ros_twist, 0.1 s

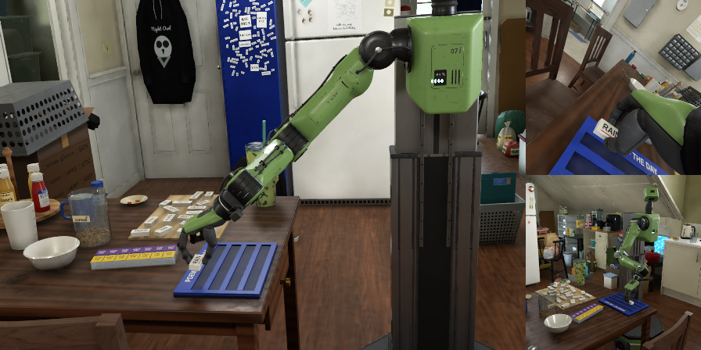R 411 -615 83, -4 -15 -99, 3 -99 15, 21, tips 15 29 124, 24 65 125, 6 65 125, -10 44 55. Base. Camera 1618 -203 653, -94 -18 -28, -17 98 -7

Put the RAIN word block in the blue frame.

twist: {linear: {x: 0.001, y: -0.001, z: -0.065}, angular: {x: 0.05, y: -0.04, z: -0.01}}
gripper: {position: 0.007}
thumb: {thumb_x: 0.000, thumb_y: 0.000, thumb_z: 0.000}
index: {index_x: 0.000, index_y: 0.000, index_z: 0.000}
middle: {middle_x: 0.000, middle_y: 0.000, middle_z: 0.000}
ring: {ring_x: 0.000, ring_y: 0.000, ring_z: 0.000}
cmd_vel: {linear: {x: 0.000, y: 0.000}, angular: {z: 0.00}}
